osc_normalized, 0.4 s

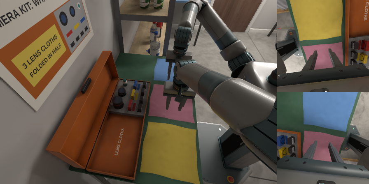R 439 -143 901, 0 9 -100, -100 0 0, 50. L 439 71 902, 0 -6 -100, 100 0 0, 50. Base. Camera 534 499 1503, 12 -64 -76, -99 -17 -2

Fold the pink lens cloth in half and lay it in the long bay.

[-0.004, 0.019, 0.001, 0.000, 0.000, 0.000, 0.21, 0.000, 0.021, -0.002, 0.000, 0.000, 0.000, 0.22, 0.000, -0.087, 0.002]
